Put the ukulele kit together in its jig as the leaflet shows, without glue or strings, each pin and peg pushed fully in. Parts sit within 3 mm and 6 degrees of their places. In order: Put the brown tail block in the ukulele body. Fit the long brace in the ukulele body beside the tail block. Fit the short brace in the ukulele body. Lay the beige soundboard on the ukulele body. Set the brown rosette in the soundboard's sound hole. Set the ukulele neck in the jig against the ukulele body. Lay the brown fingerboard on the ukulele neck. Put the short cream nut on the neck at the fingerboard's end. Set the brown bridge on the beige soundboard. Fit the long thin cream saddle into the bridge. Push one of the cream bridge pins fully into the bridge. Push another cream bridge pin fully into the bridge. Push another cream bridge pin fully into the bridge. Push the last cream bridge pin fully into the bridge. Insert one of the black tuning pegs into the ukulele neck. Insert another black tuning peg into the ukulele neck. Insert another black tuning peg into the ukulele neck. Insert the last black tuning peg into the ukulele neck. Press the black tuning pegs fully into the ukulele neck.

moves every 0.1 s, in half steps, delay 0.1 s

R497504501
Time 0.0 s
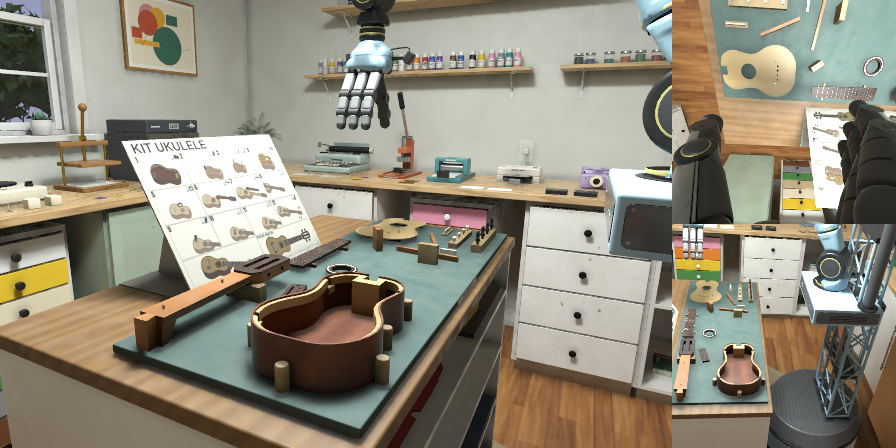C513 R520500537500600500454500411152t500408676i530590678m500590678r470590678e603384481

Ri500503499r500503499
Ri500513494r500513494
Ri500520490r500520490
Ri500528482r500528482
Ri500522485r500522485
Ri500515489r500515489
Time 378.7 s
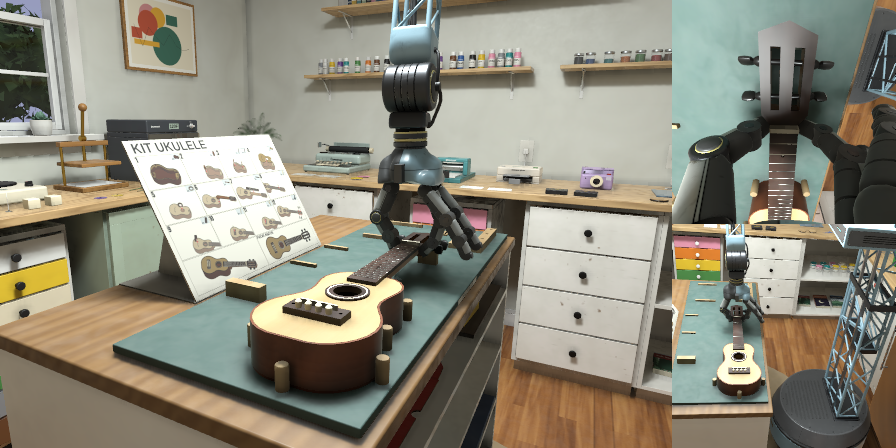C513 R535555461504600499589496455031t500471676i530613667m500526678r470608669e547378493

Ri500496502r500499501
Ri500496502
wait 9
R496502503
R497502501
R499502502
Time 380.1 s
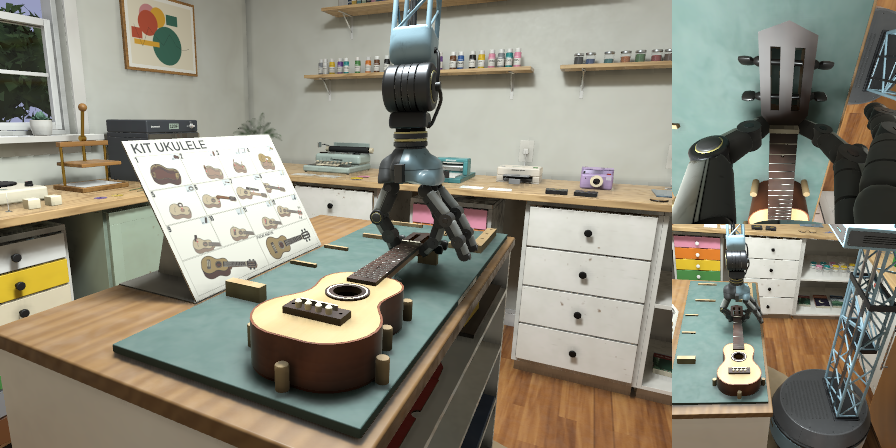C513 R535555461504600499589496455031t500471676i530605671m500526678r470605671e547378493

R497502501
hold
R496502503
hold
hold
hold
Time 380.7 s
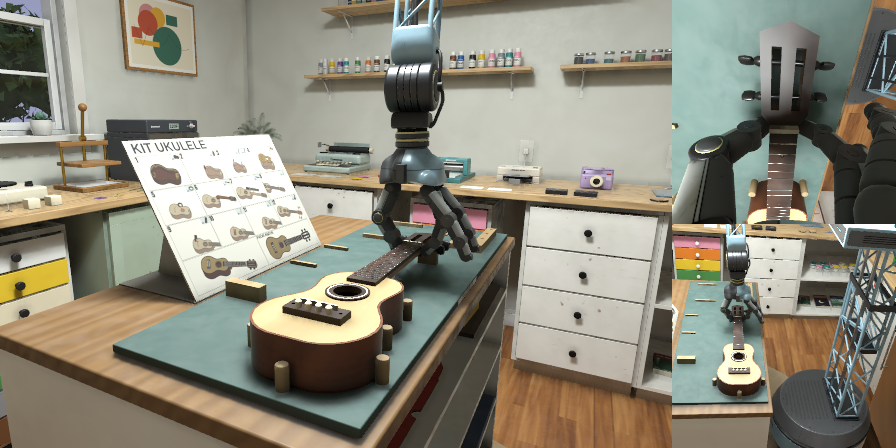C513 R536555461504600499589496455031t500471676i530605671m500526678r470605671e547378493

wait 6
Rt500502499m500497499
Rt500499500m500501500
hold
Rt500499500m500501500
Rt500499500m500501500
Rt500498500m500502500
Rt500494500i500502499m500505500r500502499
Rt500492500i500511493m500507500r500510493
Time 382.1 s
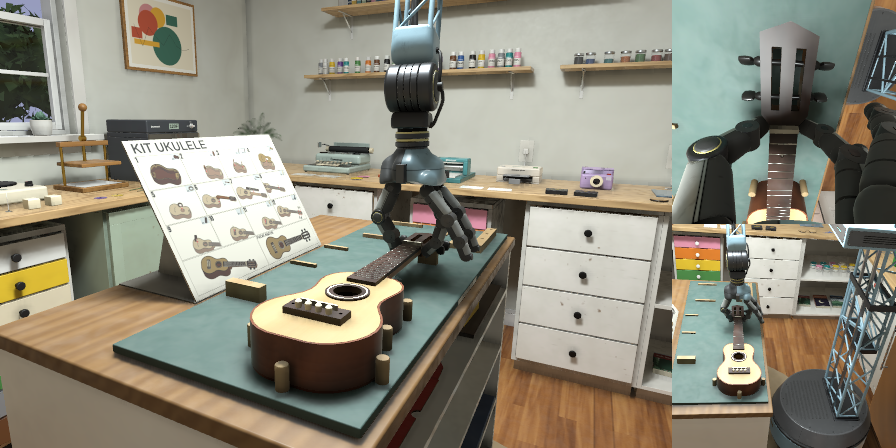C513 R536555461504600499589496455036t500469676i530605671m500529678r470605671e547378493

Rt500494500i500513492r500514490
Ri500513491m500504500r500514490
Ri500510492r500510492
Rr500506495
Ri500504496r500504497
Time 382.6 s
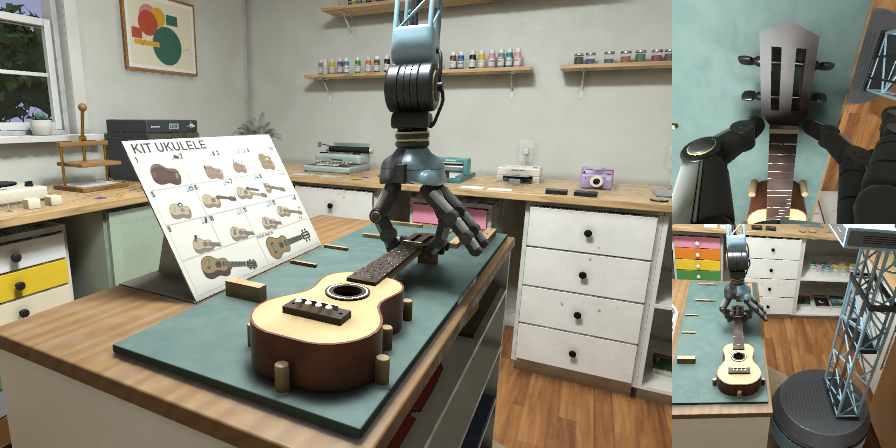C513 R536555461504600499589496455049t500462676i530621660m500535678r470621660e547378493

Ri500502498
Ri500502499
hold
hold
R494484499501490498500t500497500m500503500
R493458492503476499500
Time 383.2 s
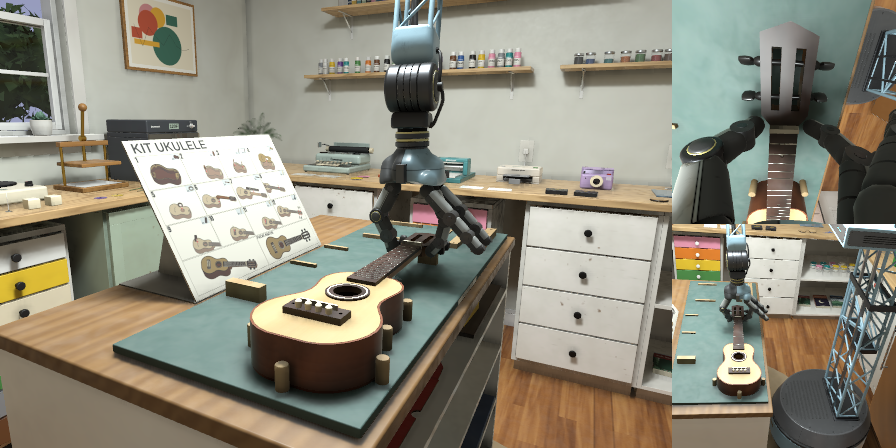C513 R536555461504600499589496455050t500462676i530625657m500535678r470625657e547378493

R492440480507456499500
R496440469510436498500
R494446463513422497500
R492452462512418499500
R494454463513418502500
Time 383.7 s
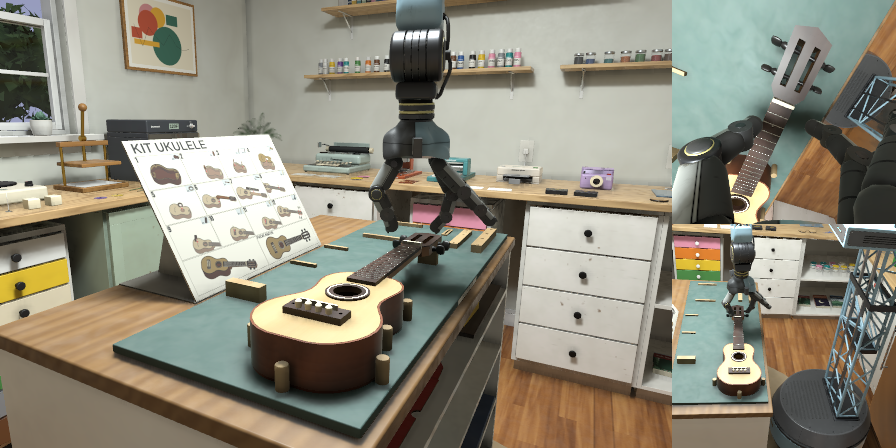C513 R536542455503600507600497497055t500460676i530625657m500538678r470625657e545364480

R497454462512420504500
R497456462511420505500
R496458464510420507500
R495458466507420508500
R497458467504424509500
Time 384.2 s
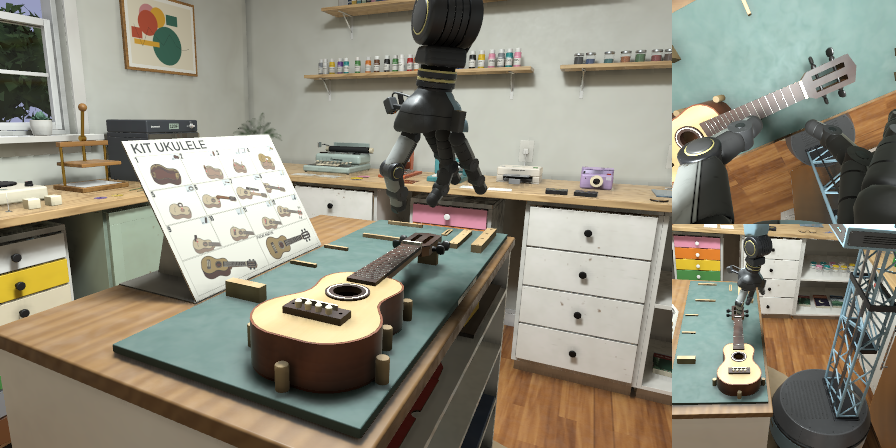C513 R535530446490598515576498565055t500460676i530625657m500538678r470625657e545351465

R497470476504444506500
R496488489503474504500
hold
hold
R498504504499496502500t500501500m500499500
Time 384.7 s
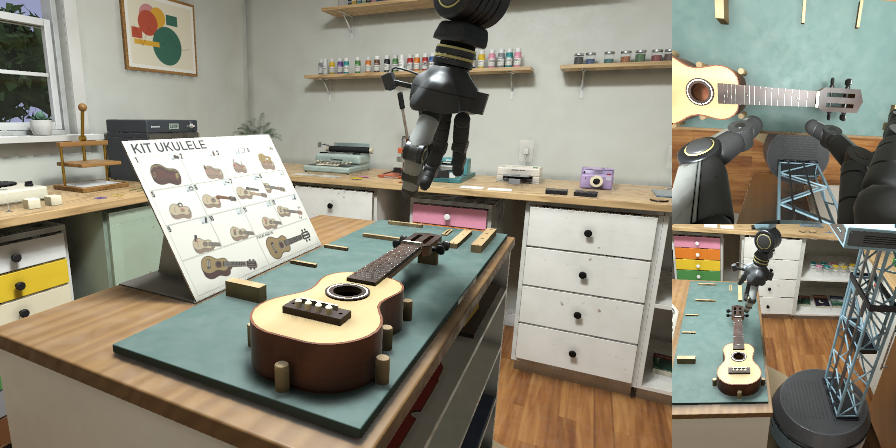C513 R535523440480597512545499589055t500460676i530625657m500538678r470625657e548346463

R495512513500474504500t500505500m500496500
R493522528502448510500t500506500m500495500
R491528536502434514500t500506500m500495500
R491526536500430518500t500506500m500495500
R489526535498430517500t500506500m500495500
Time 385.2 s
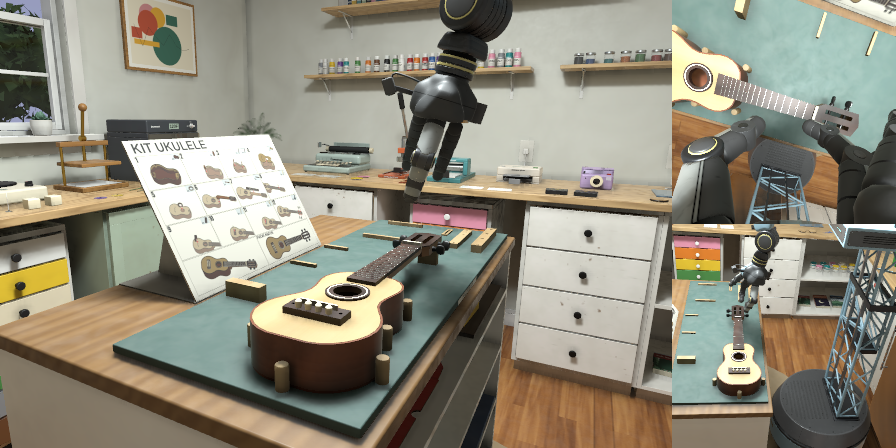C513 R533526445472596505516499599046t500464676i530625657m500534678r470625657e550350475

R489526535495430518500t500506500m500495500
R488528537494432517500t500506500m500495500
R489526535492436516500t500506500m500495500
R490522533491442513500t500506500m500495500
R490522529490448511500t500506500m500495500
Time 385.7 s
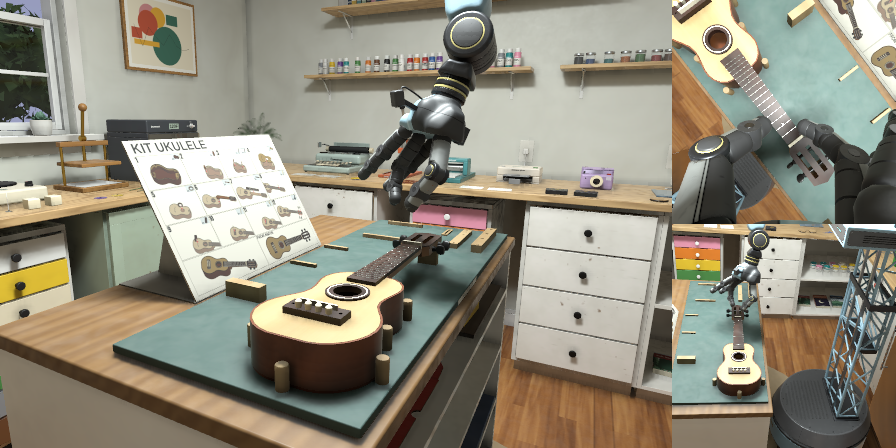C513 R531532452462591482457500590031t500472676i530625657m500527678r470625657e561361502

R490522529489450508500t500506500m500495500
R491520527489454508500t500506500m500495500
R491518527489458508500t500506500m500495500
R491518522490460506500t500506500m500495500
R490518524490460506500t500506500m500495500
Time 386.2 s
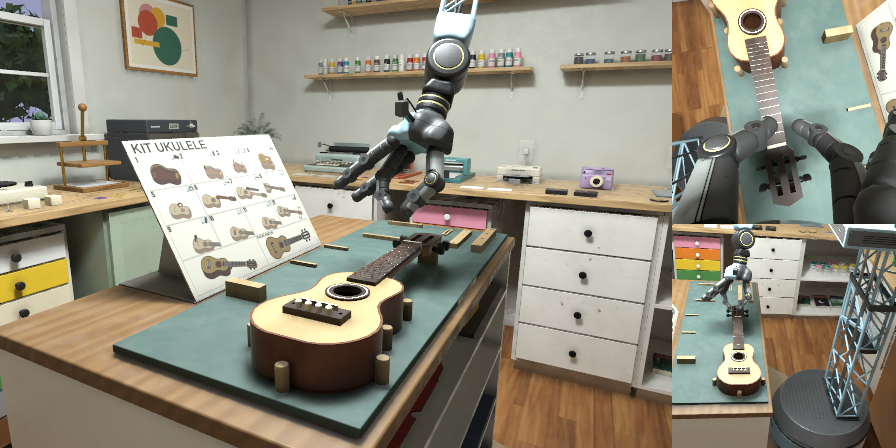C513 R529536458468586460423501564016t500480676i530625657m500520678r470625657e583377529

R487518525490458506500t500506500m500495500e603584570
R486520529488454505500t500506500m500495500e586586552
R484522528485448503500t500506500m500495500e550580530
R484526528485442503500m500495500e519568512
R482526531484436501500m500494500e473548491
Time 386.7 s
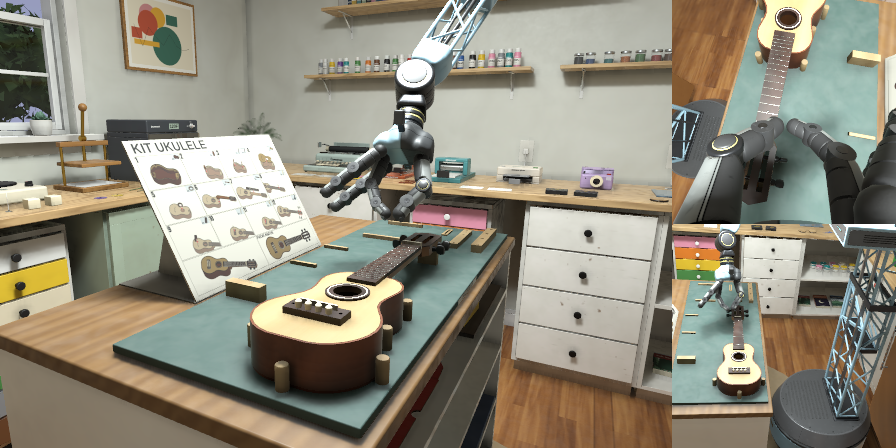C513 R527540464484580442404501528001t500488676i530625657m500513678r470625657e603402545

R481528533482432500500t500503499m500497499e436530472
R477526533483432498500t500505498i500496503m500493497r500497502
R478530529484432496500t500504498i500495505m500495497r500496504e412546453
R478528529485430495500i500493506m500494498r500495504
R478530529484428492500i500492506r500492506
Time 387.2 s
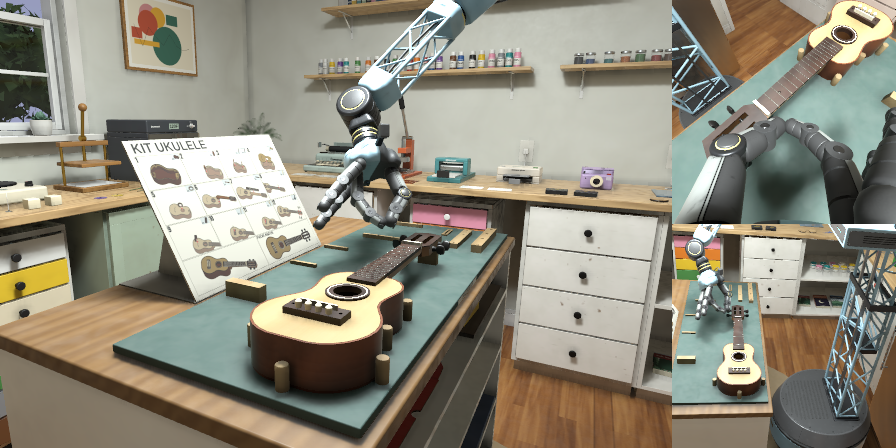C513 R524545471521570432404500470000t500491676i530622659m500510678r470622659e587419537

R477532529486426488500i500495504r500494505
R479538528490428488500i500496503m500495498r500493505
R483546525493430487500i500496503r500495504
R493548514495442488500i500497502r500497502
R508544497t500503498m500496498r500498501
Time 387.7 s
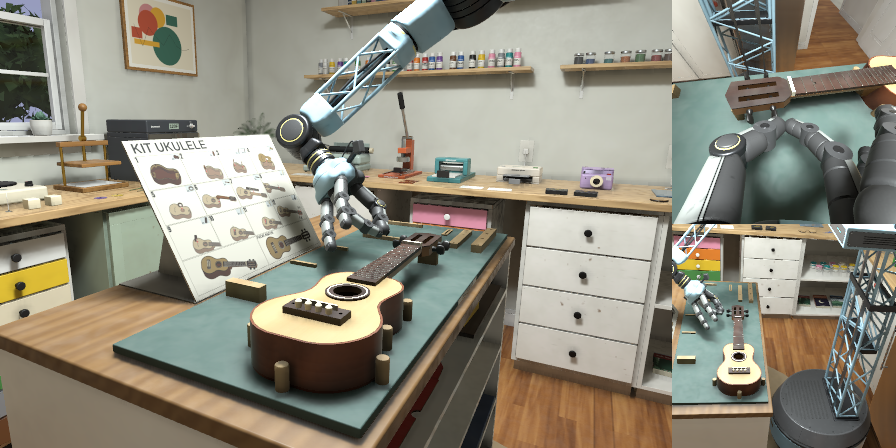C513 R521553479564559450439499421000t500491676i530614666m500510678r470613666e561439512

R517532493502488496500i500498501
R513518497t500502498r500499501
R498508499502498501500t500502499
hold
Rr500500499
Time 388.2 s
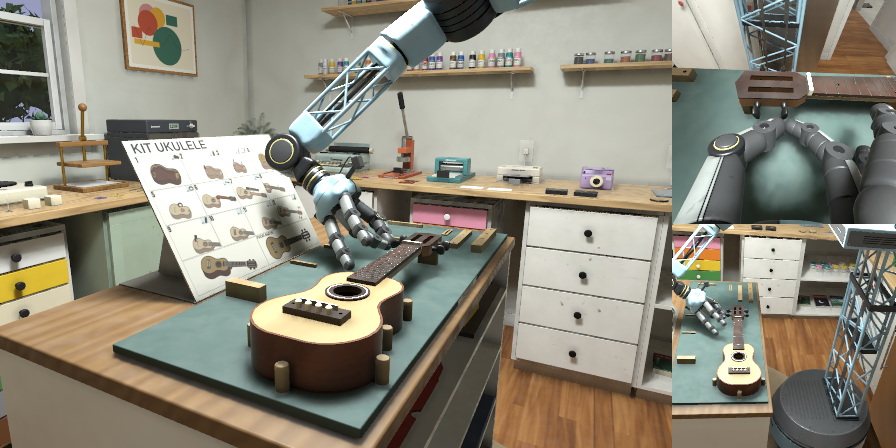C513 R524558478572556459451499413000t500490676i530611668m500510678r470611668e557445504

R498506504r500501499
R499506502501500503500r500500499
R500506500
R500504500r500499501
R503506499
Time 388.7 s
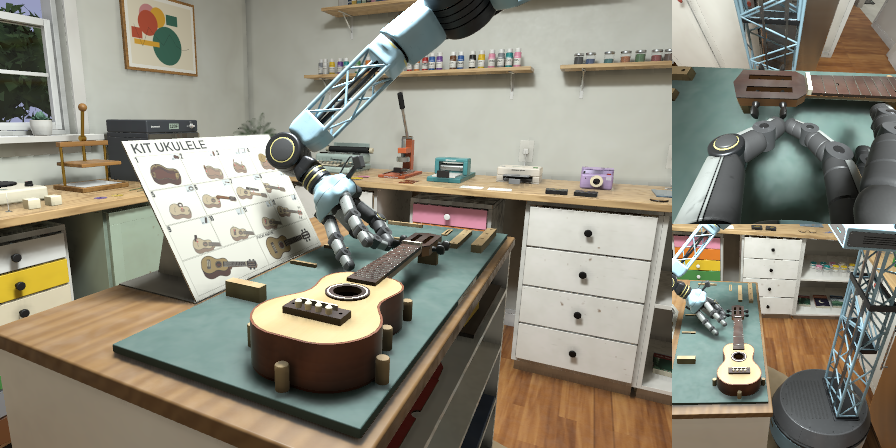C513 R524558478572557460451499413000t500490676i530610668m500510678r470610667e557443505

R500506500
R500506500m500497499
Rt500504499
hold
Rt500503499
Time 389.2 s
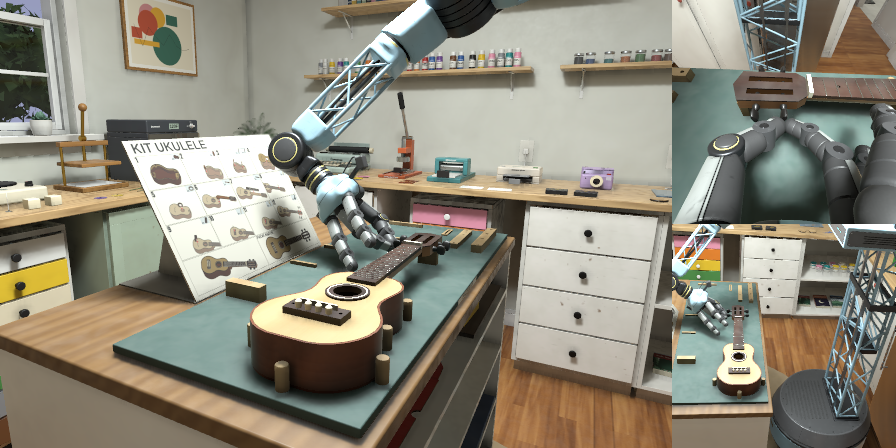C513 R525558477571557460451499413000t500490676i530610668m500510678r470610668e558443506

hold
Rm500497498
hold
R495506502
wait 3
R496506500500502500500
R497504501e518474527
R499504502e518472527
Re514474525
hold
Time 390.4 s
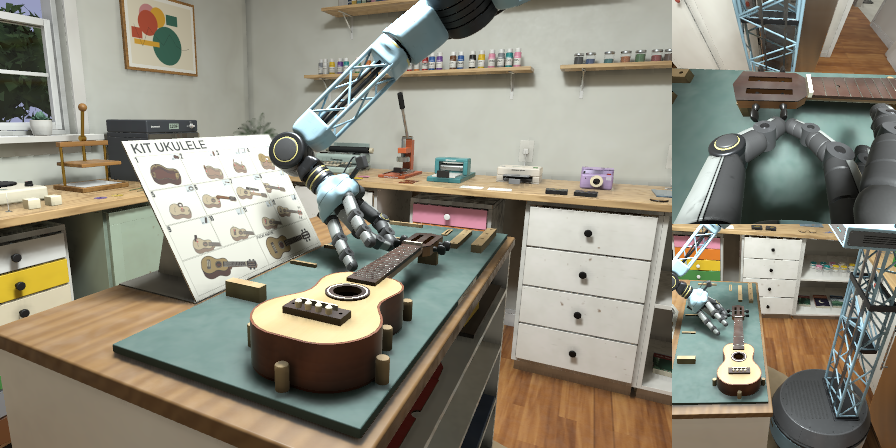C513 R526558477571557459451499413000t500491676i530610668m500511678r470610668e558443507

hold
Rm500497499
hold
R497504501
R500504500500502500500
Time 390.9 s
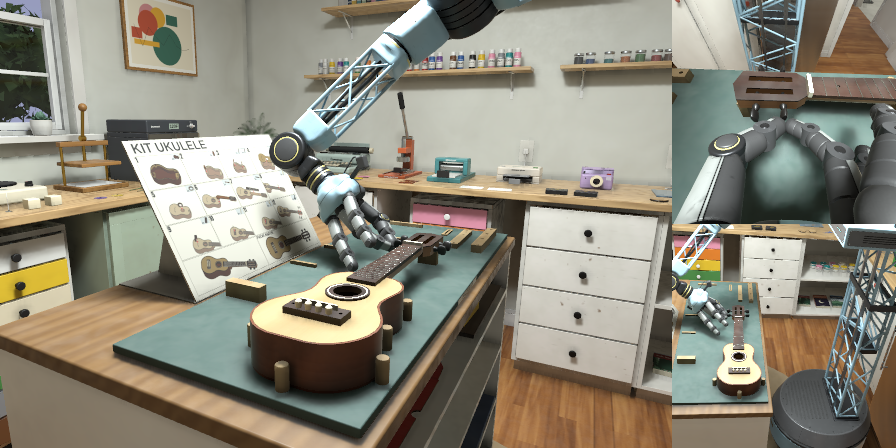C513 R526558477571557459451499413000t500491676i530610668m500511678r470610668e559443507

R503504499
hold
hold
hold
R497506501500502500500
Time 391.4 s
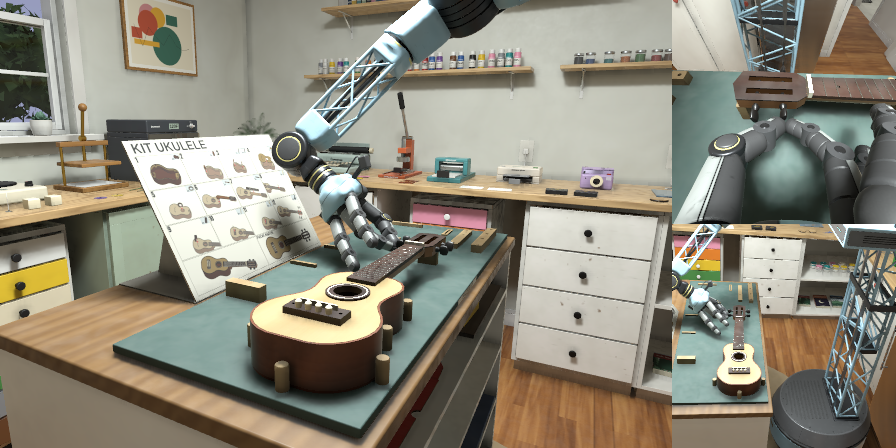C513 R527558477571558459450499413000t500491676i530611668m500511678r470610668e559442508

R502506501500504500500
R504504500
R502504501t500503498i500499501m500495498r500499500
Rt500502499m500497499
hold
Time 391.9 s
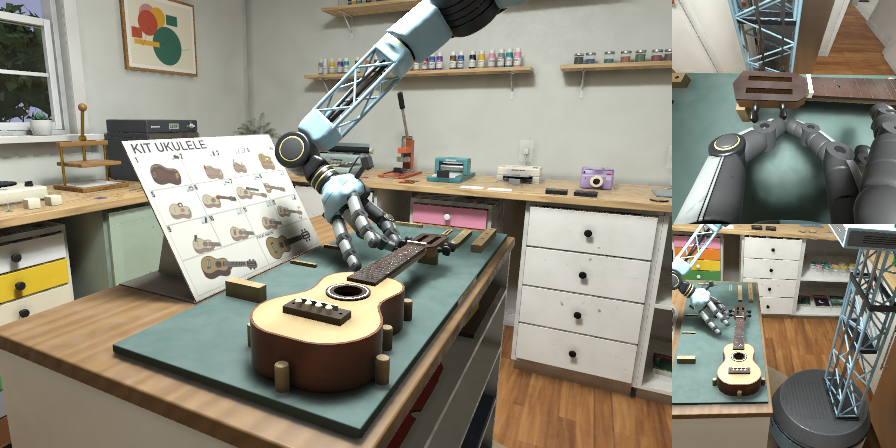C513 R528558477570558458448499414000t500491676i530610668m500511678r470610668e560441510

Rt500502499r500501500
R490500506
R476492512i500500499r500501500
R470488516t500501499i500501499
R479494510i500501499r500501499
hold
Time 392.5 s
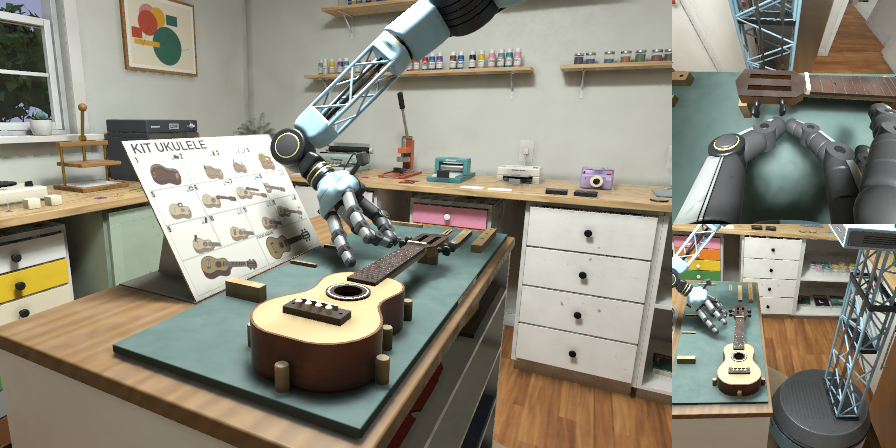C513 R525556478570558457448499414000t500490675i530609668m500511678r470611668e559441508

hold
R495504502r500499500
Rm500497499r500499500
hold
hold
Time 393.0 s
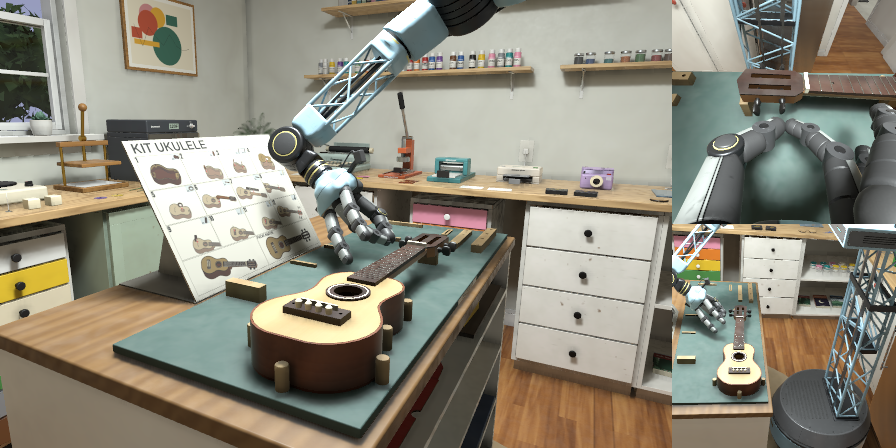C513 R524556479570558457448499414000t500490675i530610668m500510678r470610668e559441508

R494504504
hold
Rm500497499
hold
R497506505
R508506529500502500500t500502499
R520508553500504500500
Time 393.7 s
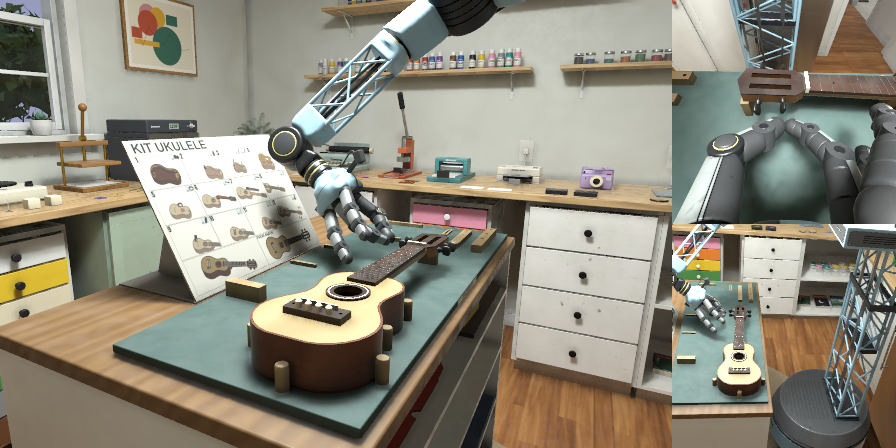C513 R524556479570558457448499414000t500490675i530610668m500510678r470610668e559441508

R529514548
R531522523
R521520504
R506510501
hold
